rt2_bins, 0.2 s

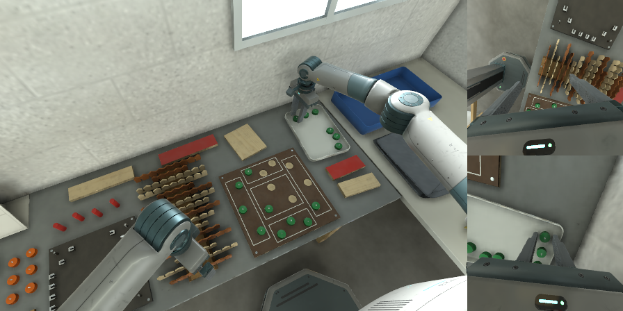R 814 -247 28, 0 0 -100, 100 7 0, 39. L 405 361 217, 0 0 -100, 90 43 0, 128. Base. Camera 245 292 880, 50 -19 -85, -41 -91 -3

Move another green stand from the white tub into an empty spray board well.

0 128 128 127 128 128 128 176 128 128 128 128 128 128 0 128 128 128
